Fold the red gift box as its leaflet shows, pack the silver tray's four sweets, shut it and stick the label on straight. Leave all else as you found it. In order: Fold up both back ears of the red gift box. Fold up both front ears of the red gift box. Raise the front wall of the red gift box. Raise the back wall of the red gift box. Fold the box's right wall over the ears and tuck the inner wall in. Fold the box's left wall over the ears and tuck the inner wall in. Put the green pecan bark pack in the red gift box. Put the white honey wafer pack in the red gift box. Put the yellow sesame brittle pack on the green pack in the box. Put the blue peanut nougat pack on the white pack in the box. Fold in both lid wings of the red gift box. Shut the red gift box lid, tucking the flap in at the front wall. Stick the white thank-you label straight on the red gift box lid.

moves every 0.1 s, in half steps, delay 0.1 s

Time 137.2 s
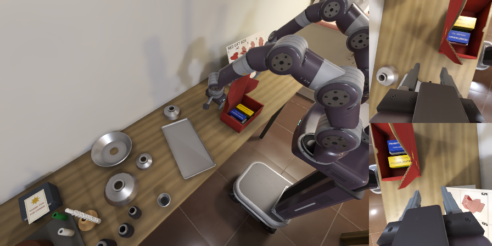C552 R605666477465592485430485570053e653563447 L542666415515592535570515431054e574565364

L502498500
hold
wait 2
R490500478496500506523 L518500516506504496522
R479502458490500512500 L534500532512508490500
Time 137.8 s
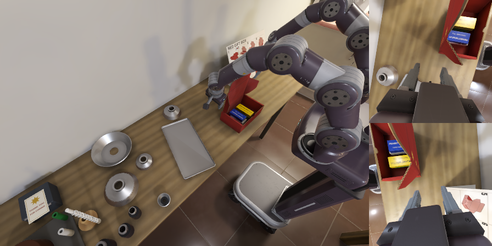C552 R605666475463592484430484570070e653563446 L543666416516592536570515430065e574566365

R479500450488500512500 L544500529514506488500
R483500452488500510500 L544500519512504488500
R483500458490498510500 L542500515512502490500
R479500462490498512500 L538500519512502490500
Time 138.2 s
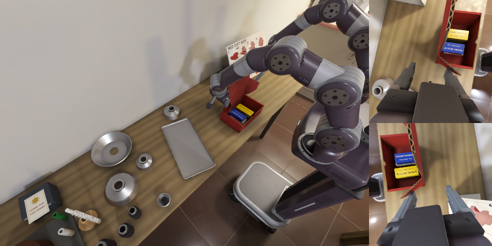C552 R600667466457587477431484571076e652563445 L551667422525587543569516429076e575567366

R478500464490498512500 L536500522510502490500
R480500466490498510500 L534500522510502490500
R482498470490498508500 L530498518508502492500
R484498474492498508500 L524498514508502492500
